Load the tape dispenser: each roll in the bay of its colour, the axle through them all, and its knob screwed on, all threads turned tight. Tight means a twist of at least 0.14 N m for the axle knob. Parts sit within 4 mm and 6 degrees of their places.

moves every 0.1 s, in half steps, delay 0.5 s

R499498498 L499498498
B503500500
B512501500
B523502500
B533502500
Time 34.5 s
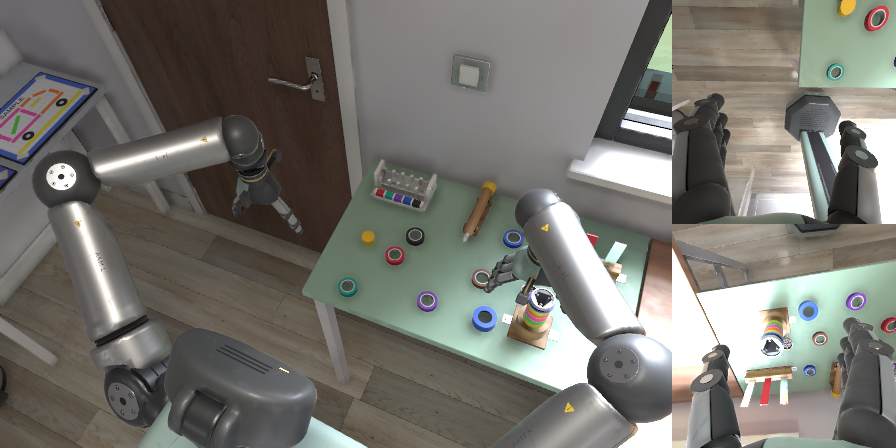C555 R568753376500600499413500549126t500425645i523574647m500574647r477574647e567665303 L434745428499600500587501451126t500576645i523426647m500426647r477426647e373659389

B542503499
B547503499
B549503500
B547503500
B543503499
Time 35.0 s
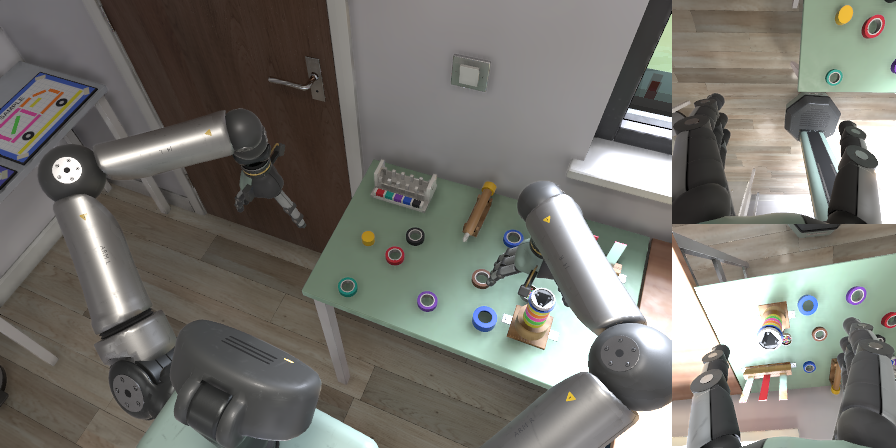C555 R571753381500600499413500549126t500425645i523574647m500574647r477574647e569665308 L437745433499600500587501451126t500576645i523426647m500426647r477426647e375659393

B537503499
B529502500
R499498494 B519501500
hold
hold
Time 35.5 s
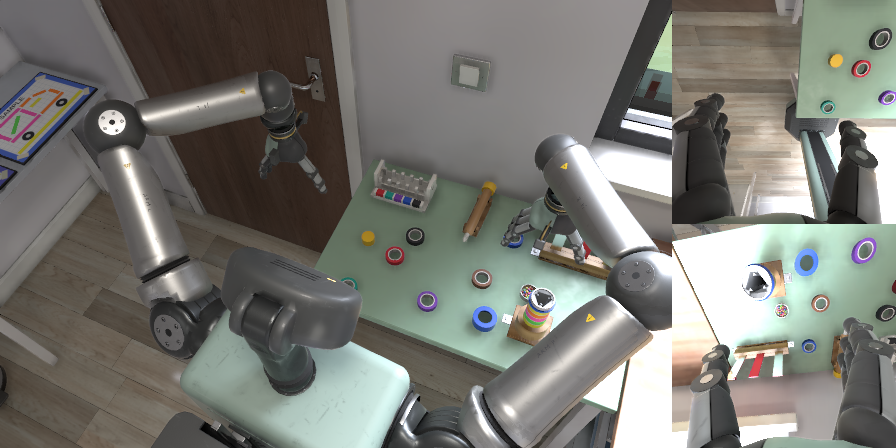C555 R583754405500600499413500549126t500425645i523574647m500574647r477574647e580665330 L449745458499600500587501451126t500576645i523426647m500426647r477426647e386659415

hold
hold
hold
hold
R500500500
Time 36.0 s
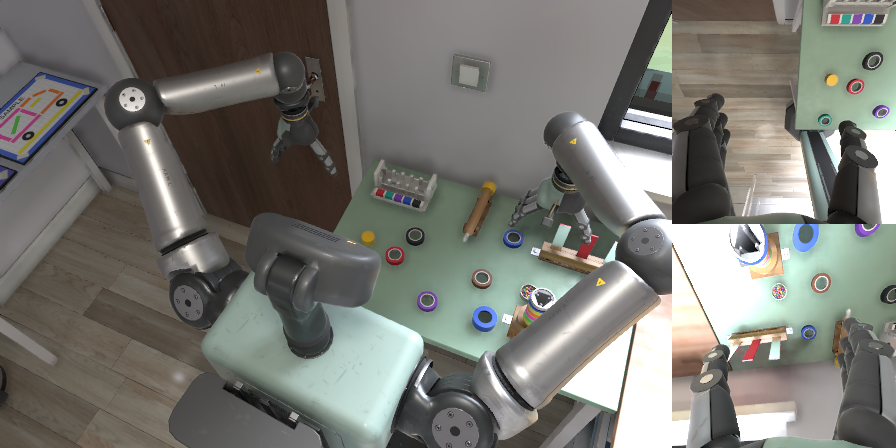C555 R588754415500600498413500549126t500425645i523574647m500574647r477574647e586664341 L454745468499600500587501451126t500576645i523426647m500426647r477426647e392659428

hold
hold
hold
hold
Ri500505498r500505498
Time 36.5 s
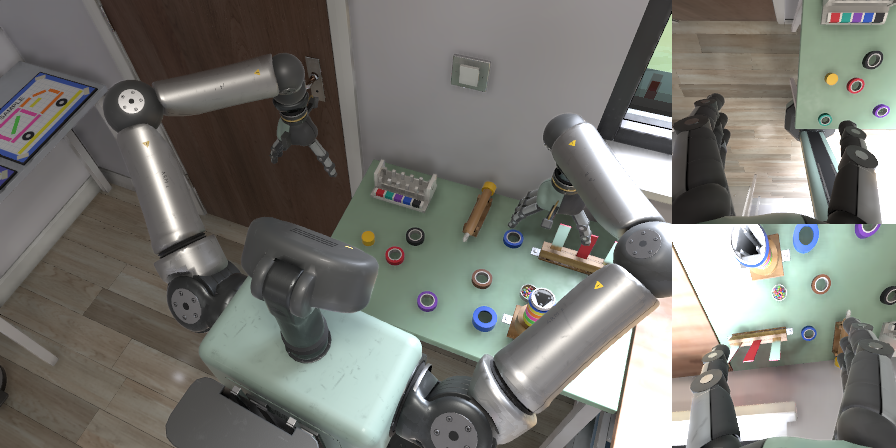C555 R587754415500600499413500549126t500425645i523574647m500574647r477574647e586665342 L454745467499600500587501451126t500576645i523426647m500426647r477426647e392659428

Ri500514493r500514493
Ri500523487r500523487
hold
Ri500513491r500513491
Ri500509493r500509493
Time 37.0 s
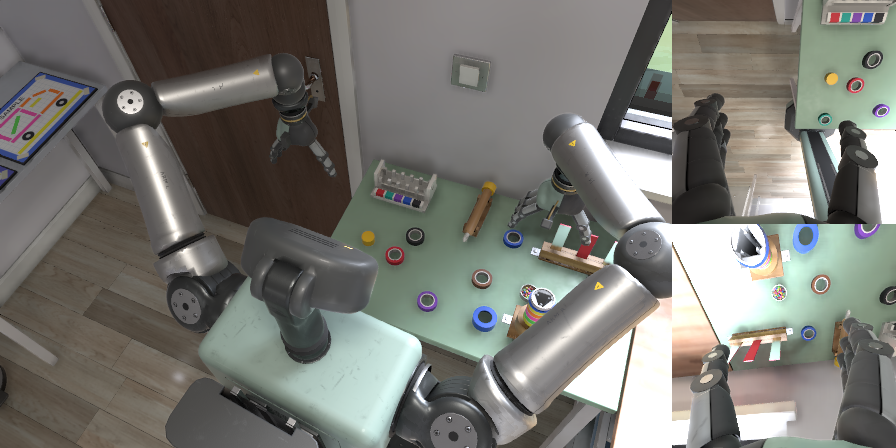C555 R587753414500600499413500549126t500425645i523574647m500574647r477574647e586665341 L453745467499600500587501451126t500576645i523426647m500426647r477426647e392659427

hold
hold
R485500506502502499500t500502500m500499500
R464506514504504495500t500505500m500495500
R436518529510506488500t500508500m500492500
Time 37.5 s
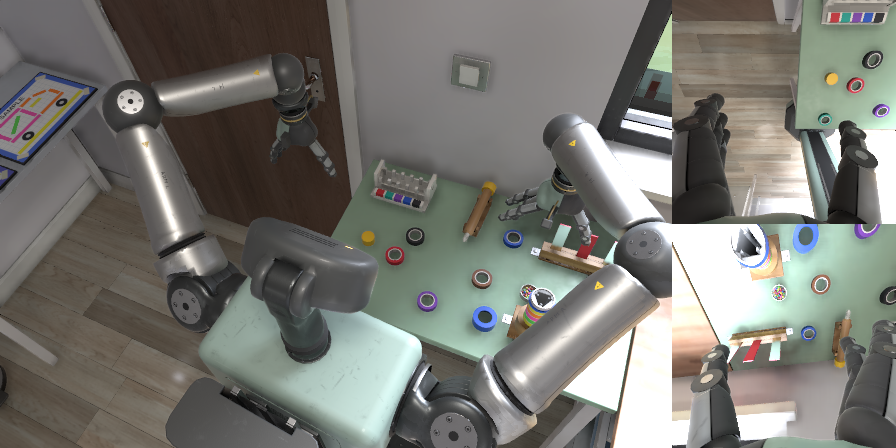C555 R587753414500600499413500549126t500424645i523598633m500574647r477598633e586665342 L453745467499600500587501451126t500576645i523426647m500426647r477426647e392659428

R413532541515510485500t500510500m500490500
R401548548519514481500t500510500m500490500e472514553
R399558549521514480500t500509500m500490500e458516567
R399564549524514481500t500507499m500489499e449524579
R401570548525516483500t500506499m500489499e437534587
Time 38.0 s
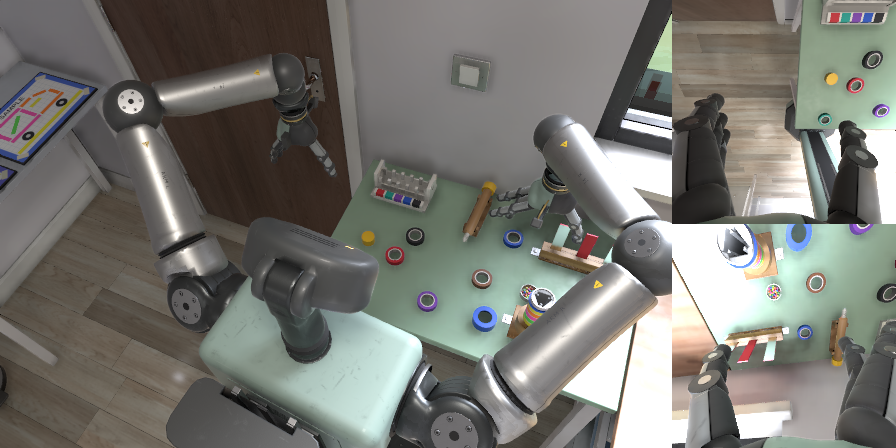C555 R582755417502600501414502551125t500428645i523603629m500570647r477603629e585665343 L453745467499600500587501451126t500576645i523426647m500426647r477426647e392659428

R403574547526516482500t500506500m500489500e422542593
R404574546526514482500t500507500m500490500e408548591
R406574545525512483500t500508500m500494500e394556587
R406576545525512483500t500509500m500495500e383570582
R411568545524512485500t500509500e381572567
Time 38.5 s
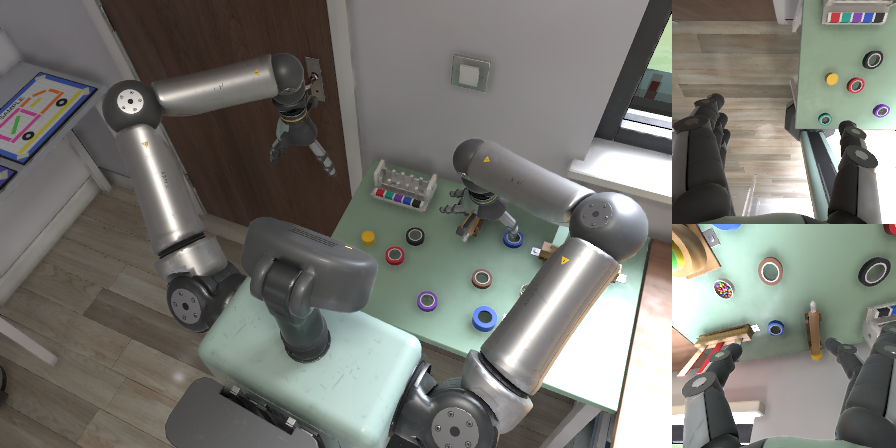C555 R556770431522596518422506562095t500441645i523603629m500553647r477603629e576669358 L453745467499600500587501451126t500576645i523426647m500426647r477426647e392659427

R419558540519508490500t500509500e390570549
R441542529514504493500t500505500i500499501m500486499r500499501e420554528
R464524517509502495500t500497500i500499500m500499500r500499500e445534515
R486508507t500499499e474516507
Rt500503499i500501499r500501499
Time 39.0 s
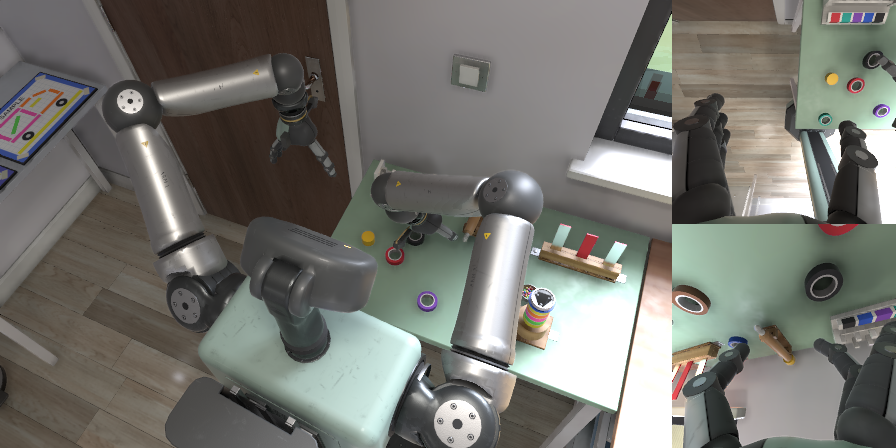C555 R530790445541585535432503573074t500451645i523603629m500542646r477603629e549683382 L453745467499600500587501451126t500576645i523426647m500426647r477426647e392659428

Rt500504500i500502498r500502498
hold
Ri500504496r500504496
Ri500504496r500504496
R502496495
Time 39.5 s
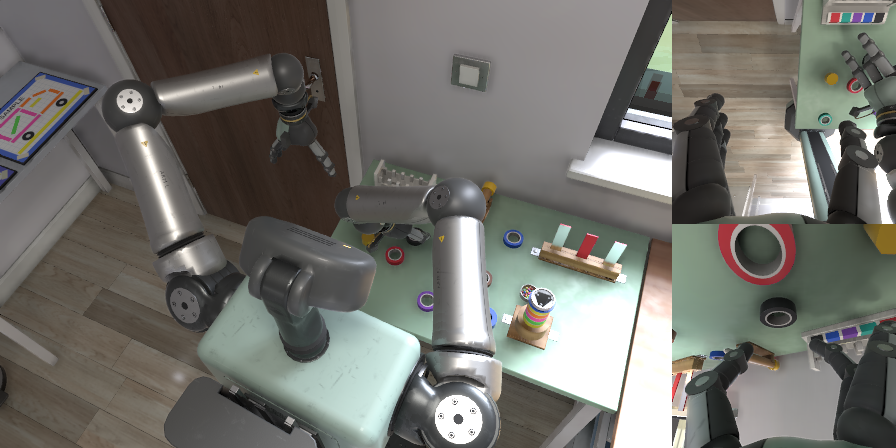C555 R518798451547579540434500576067t500454645i523599632m500538647r477599632e530694389 L453745467499600500587501451126t500576645i523426647m500426647r477426647e392659428

hold
hold
hold
R504510498500502500500
R505526497e503534505
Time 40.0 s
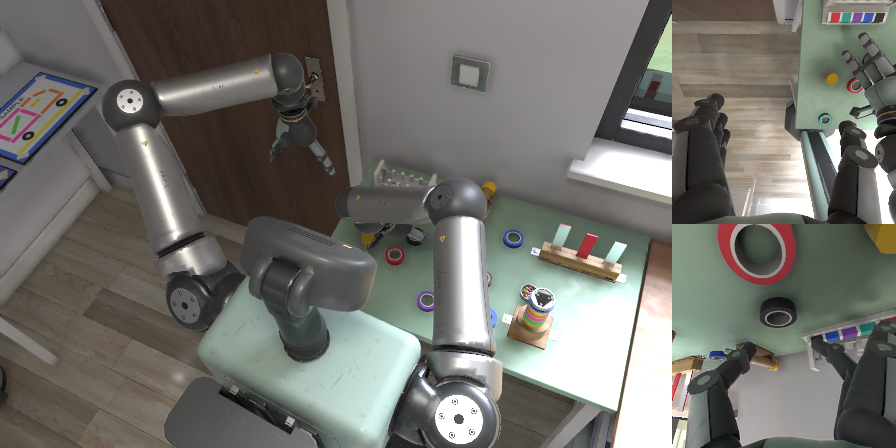C555 R518798451546579540434500575064t500458645i523599632m500540647r477599632e530694389 L453745467499600500587501451126t500576645i523426647m500426647r477426647e392659428

R507540496e510550506
R507546496502500499500t500501500i500504497m500498500r500504497e509552504
R505540497t500505500m500495500e504542503
R501528497t500508500m500491500e503534501
R498514496t500511500m500489500e503524501
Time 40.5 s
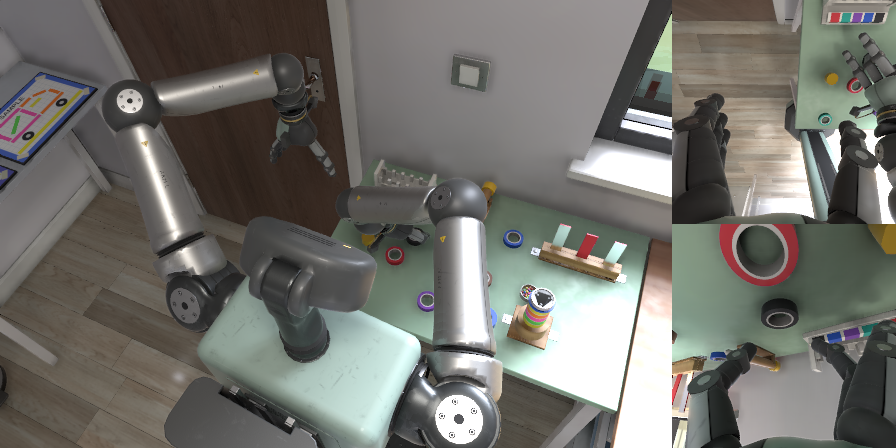C555 R519800451547579540435500576064t500458645i523599632m500540647r477599632e530695389 L453745467499600500587501451126t500576645i523426647m500426647r477426647e392659428

Rt500501500m500499500e504516500
R499504498t500506499i500498501m500494499r500498501
Rt500511498i500495504m500487497r500495504
Rt500516497i500494505m500480495r500494505
Ri500494505r500494505
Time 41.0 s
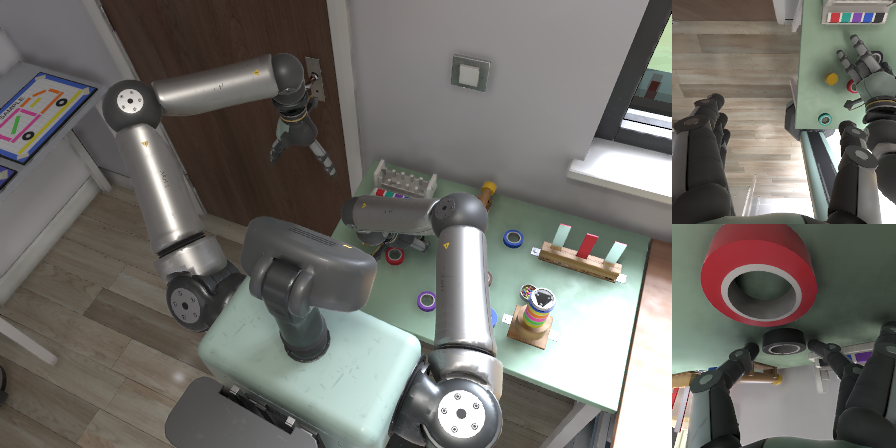C555 R520810451548578540435500576055t500462645i523602630m500534647r477602630e532706390 L453745467499600500587501451126t500576645i523426647m500426647r477426647e392659428

Rt500516497i500494505r500494505
Rt500516497i500494505m500484496r500493505 L497498499500498500500
Ri500494505r500493504 L493496504502494499500
Ri500494505m500483495r500493504 L485492510504490498500
Ri500493505r500493504 L474488516505484497500e479498491
